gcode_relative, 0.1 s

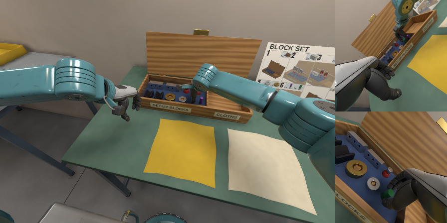R 650 -5 56, 4 1 -100, 100 5 4, 30, tips 15 24 124, 21 69 125, 4 69 125. L 427 206 144, 0 0 -100, -98 18 0, 40, tips 15 -19 124, 21 -74 125, 4 -74 126. Base. Head 12 48. Camera 148 17 493, 66 14 -74, 21 -98 0

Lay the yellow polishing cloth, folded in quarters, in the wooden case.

T1 G91 G1 X0.0 Y0.0 Z2.0 A0.0 B0.0 C0.0 S29.9
T2 G91 G1 X0.0 Y0.0 Z0.0 A0.0 B0.0 C0.0 S40.0
